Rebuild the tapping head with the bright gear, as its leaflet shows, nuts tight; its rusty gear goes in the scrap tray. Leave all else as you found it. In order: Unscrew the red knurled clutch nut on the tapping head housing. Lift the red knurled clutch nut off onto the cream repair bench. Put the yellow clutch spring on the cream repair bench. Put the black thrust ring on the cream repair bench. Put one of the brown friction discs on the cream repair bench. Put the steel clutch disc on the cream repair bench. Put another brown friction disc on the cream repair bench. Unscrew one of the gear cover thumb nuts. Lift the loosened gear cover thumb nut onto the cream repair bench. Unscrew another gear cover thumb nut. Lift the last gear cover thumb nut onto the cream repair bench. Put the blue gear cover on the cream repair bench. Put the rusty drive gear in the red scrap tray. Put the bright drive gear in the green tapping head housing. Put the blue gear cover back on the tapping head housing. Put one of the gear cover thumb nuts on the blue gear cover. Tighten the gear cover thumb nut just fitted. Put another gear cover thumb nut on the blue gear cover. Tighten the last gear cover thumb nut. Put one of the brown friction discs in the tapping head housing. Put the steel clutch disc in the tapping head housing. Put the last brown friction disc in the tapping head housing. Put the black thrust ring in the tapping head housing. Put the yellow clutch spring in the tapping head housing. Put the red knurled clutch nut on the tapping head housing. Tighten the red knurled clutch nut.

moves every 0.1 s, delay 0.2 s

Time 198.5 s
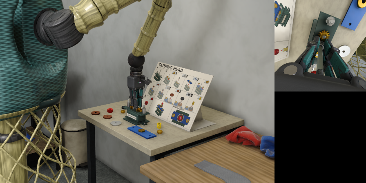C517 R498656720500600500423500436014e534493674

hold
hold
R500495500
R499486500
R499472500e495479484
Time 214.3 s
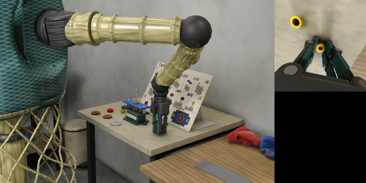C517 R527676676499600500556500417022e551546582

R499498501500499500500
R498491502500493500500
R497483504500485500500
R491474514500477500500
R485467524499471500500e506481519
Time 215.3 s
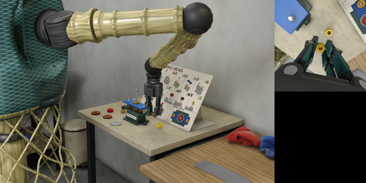C517 R518655691500600500594500467022e553535593

R482469531500470500500e501477533
R486476524500475500500e500482526
R490484515500481500500e500489515
R495493506500490500500e500495507
R499498501
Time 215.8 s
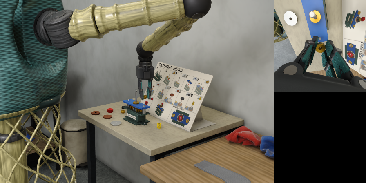C517 R509640706500600500598500520022e554523611

hold
hold
hold
hold
R499508501
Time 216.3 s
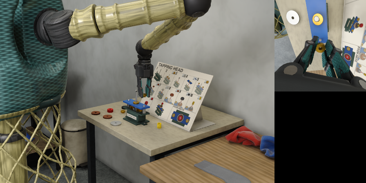C517 R508639707500600500597500525022e554521613

R499517501
R500520501
R501518501e503511504
R500514499
R499510499
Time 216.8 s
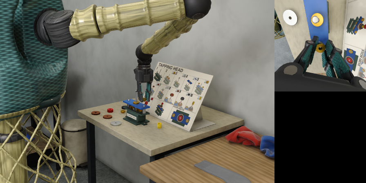C517 R508646707500600500597500525022e555523616

R499507500
R499506501
hold
R499501501
hold
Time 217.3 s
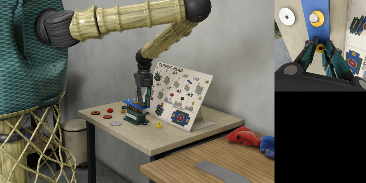C517 R508651707501600499597500525022e556527618

hold
R499501501501521501500e500506496
R499501501501543501500e501510493
R499501501501551500500e502512491
R499500501501552500500
R499500501501552500500e501509492
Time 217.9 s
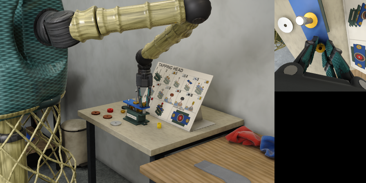C517 R508651707500600499600500494022e556528617

R500500501501552500500e500513493
R500500501501552500500
R500500501501552500500e500511494
R500500501501552500500
R500500501501551500500e500510494
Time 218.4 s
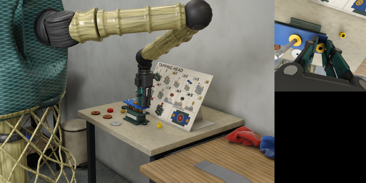C517 R508651707500600500550500413022e556534614

R500500501500551499500
R500500501500552499500e501510494
R500500500501552499500
R500500500501551500500e500508493
R500500500500551500500e500509495
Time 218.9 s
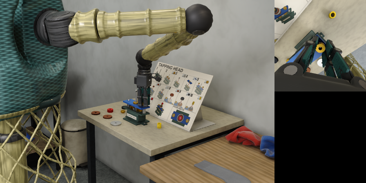C517 R508651707500600500455500411022e557539611

R500500500500551500500
R499500500500552500500e500508496
R499500500500552499500e500510497
R499500500500551500500
R499500500500551500500e500508496
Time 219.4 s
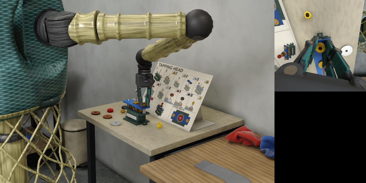C517 R508651707500600500401500488022e557543608

R499500500500552500500
R499500500500552500500e500509495
R499500500500551500500
R499500500500551500500e500508497
R498500500500551500500
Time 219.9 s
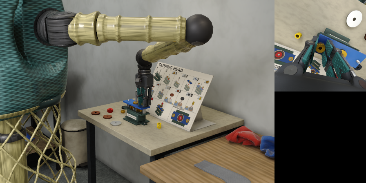C517 R509651707500600500436500577022e556548606

R498500500500551500500e499509497
R498500500500552500500
R498500500500552500500e499509497
R498500501500551500500
R498500501500538500500
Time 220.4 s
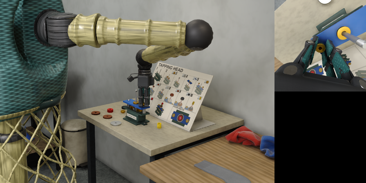C517 R509651707500600500528500596022e556552604

R498500501500516500500
R498500501500503500500
hold
R498500501500500500512
hold
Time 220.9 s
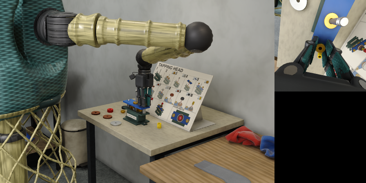C517 R509651707500600500573500568022e556553604

hold
R500499500
hold
R500500500500486500500e500501499
R500500501500465500500
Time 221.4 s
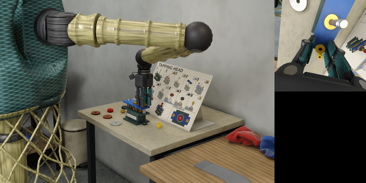C517 R508651707500600500574500568034e556553604

R499499501500452500500e501493502
R499499500500449500500
R500500500500449500500e500495503
R500500500500448500500
R500500500500448500500e501494503
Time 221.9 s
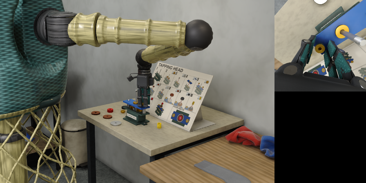C517 R508651707500600500518500598034e556551605

R500499500500449500500
R500499500500449500500e500492503
R499499500500448500500
R499499501500448500500e500495504
R499499501500449499500
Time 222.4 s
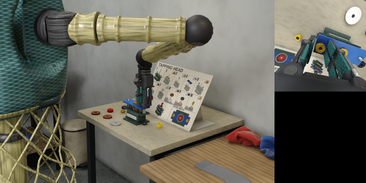C517 R509651707500600500435500576034e556547606

R499500500500449499500e500492506
R500500500499449500500e500494505
R500500500499449500500
R500499500500449500500e500491503
R499499500500448500500
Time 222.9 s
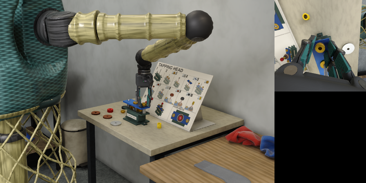C517 R508651707500600500403500478034e557543608

R499500500500448500500e500492504
R500500501500449500500
R500499500500449500500e499493505
R500499500500448500500
R499500500500448500500e499493506
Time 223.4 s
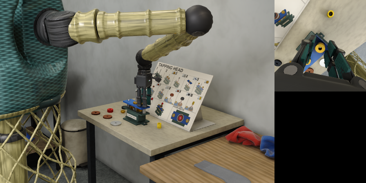C517 R508651707500600500465500406034e557538611

R499500500500449500500e499493506
R500499501500449500500e499492506
R500499500500449500500e499491506
R499500500500449500500e499491507
R499499500500448500500e499492506
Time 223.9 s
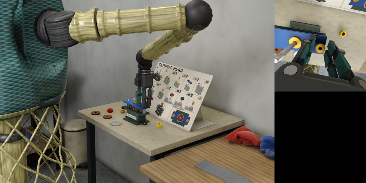C517 R508651707499600500550501414034e556533613

R500499500500456500500
R500499501500477500500
R500500500
hold
R500500500500500499466
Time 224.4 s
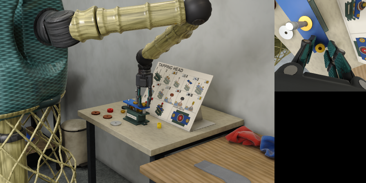C517 R509651707499600500599501485034e556529616

hold
hold
hold
R500500500500509500500e500504498
R500500500500529500500e501508494
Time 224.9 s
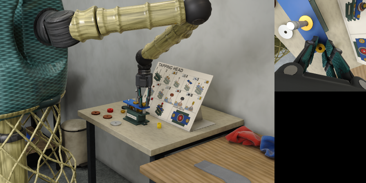C517 R508651707500600500599500486022e556529616

R500500500500545500500
R500500500500550500500e501510494
R500500500500551500500
R500500500500552500500e501510493
R500500500500552500500
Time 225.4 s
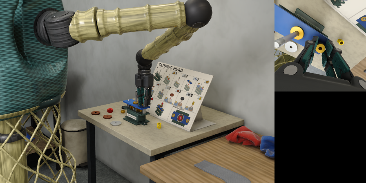C517 R508651707500600500581500441022e556532614

R500500500501552500500e500509494
R500500500500551500500
R500500500500551500500e500510495
R500500500501552500500
R500500500501552500500e500509493
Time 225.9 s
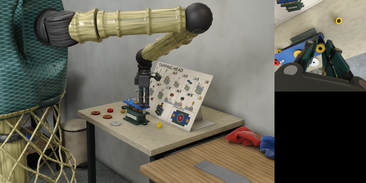C517 R509651707500600500486500401022e557537612

R500500500500551499500e500511496
R500500500500551499500
R500500500500552500500e500507496
R500500500500552500500e500509495
R500500500500551499500
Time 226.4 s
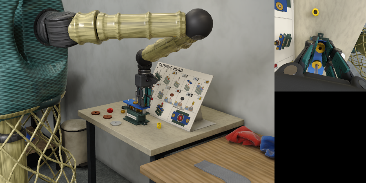C517 R509651707500600500410500457022e557542609

R500500500500551500500e500507496
R500500500500552500500
R499500500500552499500e500508497
R500500500500551499500
R500500500500551500500e500509497
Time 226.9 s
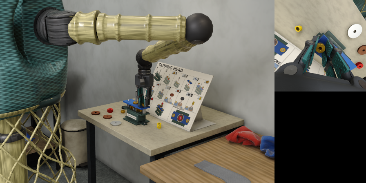C517 R509651707500600500410500544022e557546607

R500500500500551500500
R499500500500552499500e499509498
R499500500500552500500
R500500500500551500500
R499500500500551500500e499508498
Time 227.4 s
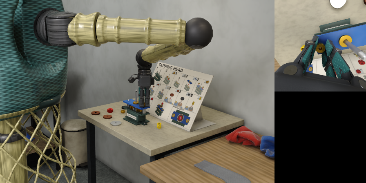C517 R509651707500600500497500600022e556551605

R499500500500548500500
R499500500500530500500
hold
R499500500500502500500
hold
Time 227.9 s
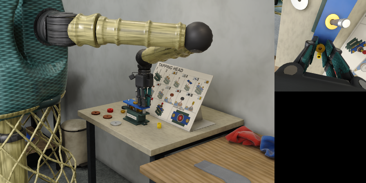C517 R509651707500600500571500571022e556554604

hold
R499500500500499500512
hold
R500500500500500500500
hold
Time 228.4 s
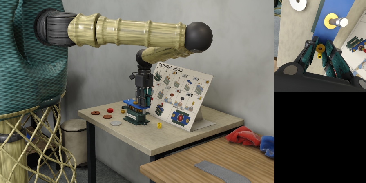C517 R508651707500600500573500568025e556553604

R500499501500497500500
R499499501500478500500e500500501
R499500500500458500500
R500500500500450500500e500494504
R500499501500449500500
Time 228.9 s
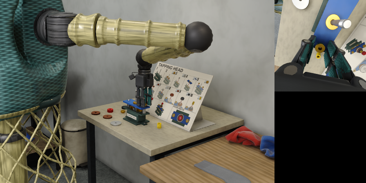C517 R509651707500600500563500578034e556553604

R499500500500449500500e501493502
R500500500500448500500
R500499500500448500500e500495503
R500498501500449499500
R499500500500449499500e500494505
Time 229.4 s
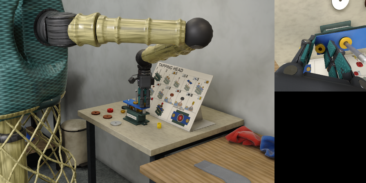C517 R508651707500600500471500596034e556549605

R499500500499448500500
R499500501500448500500e500492505
R500500501500449500500
R500499500500449500500e500493502
R499499500500448500500
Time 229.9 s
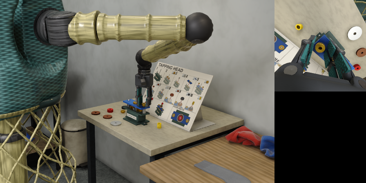C517 R508651707500600500404500528034e557545608

R499500500499448500500e501493503
R500500500499449500500
R500500500500449500500e500492503
R500499501500449500500e500492504
R499499500500449500500
